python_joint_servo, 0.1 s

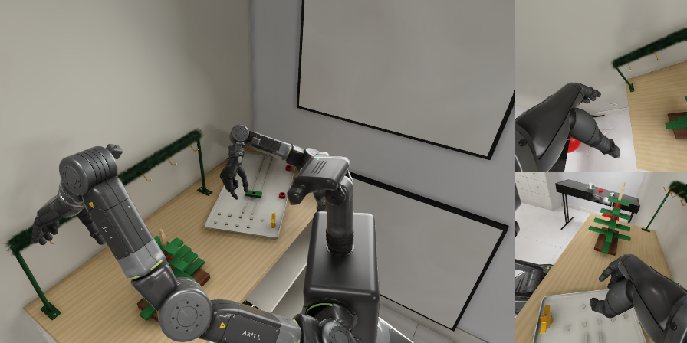R joints 70 73 -41 86 125 -101 -33, 395 -378 171, -37 20 -91, 47 88 1, 22, tips 15 21 124, 15 73 126, 6 43 74, -10 40 66, -22 39 59. L joints 125 15 -47 43 52 -110 18, 594 201 479, 0 0 -100, -100 0 0, 96, tips 15 12 123, 21 -106 124, 4 -106 125, -13 -107 122, -28 -104 102. Torso joints 215. Base. Camera 90 654 1031, 18 -79 -58, -98 -21 -2
right.servo_j([1.214, 1.277, -0.723, 1.503, 2.177, -1.761, -0.568])
right.gripper.move(0.022)
right.move_thumb(0.015, 0.021, 0.124)
right.move_index(0.015, 0.073, 0.126)
right.move_middle(0.006, 0.043, 0.074)
right.move_ring(-0.010, 0.040, 0.066)
right.move_little(-0.022, 0.039, 0.059)
left.servo_j([2.185, 0.258, -0.816, 0.749, 0.914, -1.917, 0.315])
left.gripper.move(0.096)
left.move_thumb(0.015, 0.012, 0.123)
left.move_index(0.021, -0.106, 0.124)
left.move_middle(0.004, -0.106, 0.125)
left.move_ring(-0.013, -0.107, 0.122)
left.move_little(-0.028, -0.104, 0.102)
torso.move(0.215)
base.move(0.000, 0.000, 0.000)

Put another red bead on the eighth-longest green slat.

right.servo_j([1.107, 1.412, -0.717, 1.472, 2.227, -1.765, -0.721])
right.move_little(-0.021, 0.039, 0.059)
